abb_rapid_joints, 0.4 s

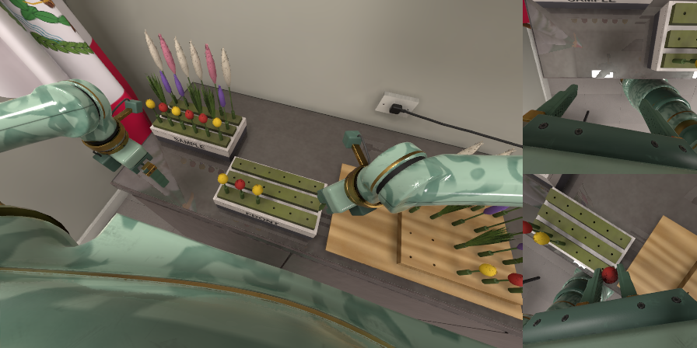R joints 88 34 -105 134 79 -85 87, 347 -64 210, 26 23 -94, 68 -73 1, 26. L joints -35 76 24 139 100 -101 59, 276 374 203, 6 -1 -100, -24 -97 0, 110. Torso joints 385. Base. Camera 114 21 640, 48 16 -86, 31 -95 0
T_ROB_R: MoveAbsJ [88.0,34.2,-104.6,133.5,79.2,-84.8,87.1], vmax, fine, tool0;
T_ROB_R: g_MoveTo 26.3;
T_ROB_L: MoveAbsJ [-35.4,76.3,24.2,138.9,99.7,-100.8,59.2], vmax, fine, tool0;
T_ROB_L: g_MoveTo 110.0;
Set_torso [384.9];
Set_base [0.0,0.0,0.0];

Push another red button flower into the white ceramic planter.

T_ROB_R: MoveAbsJ [86.3,24.8,-103.2,126.9,81.2,-80.0,70.3], vmax, fine, tool0;
T_ROB_R: g_MoveTo 21.7;
T_ROB_L: MoveAbsJ [-35.4,76.2,24.2,138.9,99.7,-100.8,59.2], vmax, fine, tool0;
Set_base [0.2,0.1,0.0];
